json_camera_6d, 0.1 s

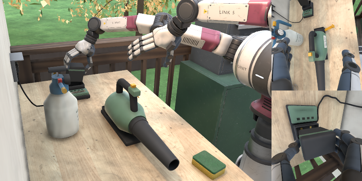R -297 -110 1275, -48 86 16, -74 -30 -60, 78, tips 0 -48 145, 23 48 147, 0 47 146, -23 46 147. L 49 -114 909, -50 52 70, 86 22 45, 126, tips 0 76 145, 23 -74 147, 0 -74 147, -23 -74 146. Camera 607, 4 -90 -44
{"right": {"position": [-0.297, -0.110, 1.275], "rotation": [0.474, 0.406, -0.781, -0.739, -0.298, -0.604], "gripper": 0.078, "thumb": [0.000, -0.048, 0.145], "index": [0.023, 0.048, 0.147], "middle": [0.000, 0.047, 0.146], "ring": [-0.023, 0.046, 0.147]}, "left": {"position": [0.049, -0.114, 0.909], "rotation": [-0.078, -0.827, 0.556, 0.864, 0.222, 0.451], "gripper": 0.126, "thumb": [0.000, 0.076, 0.145], "index": [0.023, -0.074, 0.147], "middle": [0.000, -0.074, 0.147], "ring": [-0.023, -0.074, 0.146]}}

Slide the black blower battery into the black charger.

{"right": {"position": [-0.297, -0.110, 1.276], "rotation": [0.475, 0.407, -0.781, -0.739, -0.299, -0.604], "gripper": 0.063, "thumb": [0.000, -0.021, 0.141], "index": [0.023, 0.034, 0.146], "middle": [0.000, 0.033, 0.145], "ring": [-0.023, 0.032, 0.145]}, "left": {"position": [0.049, -0.114, 0.909], "rotation": [-0.078, -0.828, 0.556, 0.865, 0.221, 0.451], "gripper": 0.126, "thumb": [0.000, 0.075, 0.145], "index": [0.023, -0.074, 0.147], "middle": [0.000, -0.074, 0.147], "ring": [-0.023, -0.074, 0.147]}}
